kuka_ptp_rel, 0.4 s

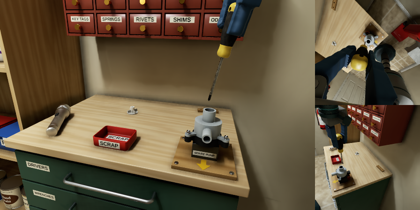R joints 59 35 76 12 73 -154, 389 -507 300, 15 15 -98, -99 -1 -15, 31. Torso joints 327. Camera 15 -307 284, 93 -13 -34, -13 -99 3

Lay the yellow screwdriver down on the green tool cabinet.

PTP_REL {A1 -3.03, A2 6.85, A3 -0.73, A4 13.85, A5 -3.84, A6 17.93}
GRIP(28.0)
